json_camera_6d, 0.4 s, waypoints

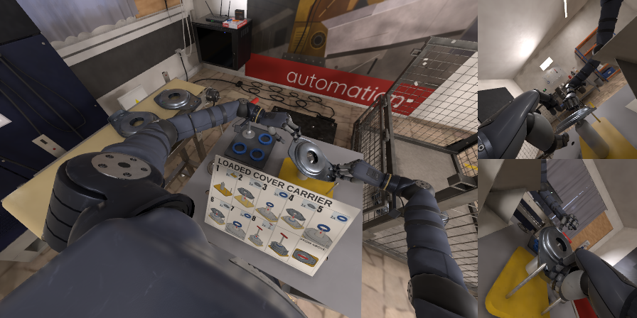R 398 64 656, -38 10 92, -72 -65 -22, 1, tips 16 40 124, 25 55 125, 7 56 125, -10 43 56, -22 42 51. L 195 -75 626, 64 64 42, -61 10 79, 43, tips 15 -18 124, 24 -76 125, 6 -76 125, -10 -40 67, -21 -40 59. Base. Head 38 54. Camera 1356, 0 -59 -81
{"right": {"position": [0.398, 0.064, 0.656], "rotation": [-0.580, 0.749, -0.321, -0.722, -0.655, -0.224], "gripper": 0.001, "thumb": [0.016, 0.040, 0.124], "index": [0.025, 0.055, 0.125], "middle": [0.007, 0.056, 0.125], "ring": [-0.010, 0.043, 0.056], "little": [-0.022, 0.042, 0.051]}, "left": {"position": [0.195, -0.075, 0.626], "rotation": [-0.459, 0.763, -0.454, -0.611, 0.100, 0.785], "gripper": 0.043, "thumb": [0.015, -0.018, 0.124], "index": [0.024, -0.076, 0.125], "middle": [0.006, -0.076, 0.125], "ring": [-0.010, -0.040, 0.067], "little": [-0.021, -0.040, 0.059]}, "base": [0.000, 0.000, 0.000], "head": [0.664, 0.942]}

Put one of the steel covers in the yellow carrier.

{"right": {"position": [0.403, 0.055, 0.644], "rotation": [-0.533, 0.788, -0.308, -0.814, -0.577, -0.067], "gripper": 0.000, "thumb": [0.022, 0.080, 0.100], "index": [0.019, 0.035, 0.116], "middle": [0.004, 0.035, 0.112], "ring": [-0.010, 0.042, 0.056], "little": [-0.021, 0.041, 0.051]}, "left": {"position": [0.165, -0.094, 0.633], "rotation": [-0.303, 0.769, -0.562, -0.747, 0.174, 0.642], "gripper": 0.053, "thumb": [0.015, -0.014, 0.124], "index": [0.024, -0.079, 0.125], "middle": [0.006, -0.079, 0.125], "ring": [-0.010, -0.040, 0.067], "little": [-0.021, -0.040, 0.060]}, "base": [0.000, 0.000, -0.001], "head": [0.664, 0.941]}
